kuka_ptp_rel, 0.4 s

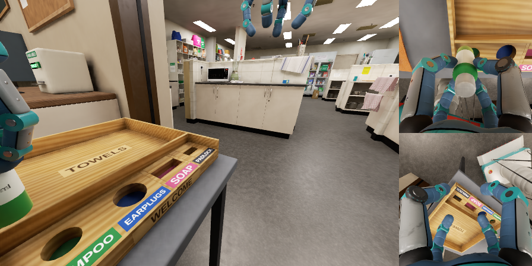R joints 89 85 -48 118 119 -109 -50, 351 -320 295, -1 0 -100, -36 93 0, 59, tips 0 -37 123, 36 0 123, 0 36 123, -36 0 123. L joints 95 38 -72 118 -82 89 81, 339 60 141, 0 0 -100, 95 -31 0, 26, tips 0 23 122, 24 0 123, 0 -17 122, -16 0 122. Torso joints 357. Base. Camera 157 -48 206, 80 -48 -37, -52 -86 0

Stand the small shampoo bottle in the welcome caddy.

R: PTP_REL {A1 -0.04, A2 0.05, A3 0.01, A4 0.00, A5 0.00, A6 0.02, A7 -0.06}
R: GRIP(59.7)
L: PTP_REL {A1 -1.29, A2 -5.48, A3 -3.02, A4 -1.43, A5 -4.14, A6 -2.09, A7 3.28}
L: GRIP(11.2)
L: SET_middle({middle_x -1.0, middle_y 0.4, middle_z -0.2})
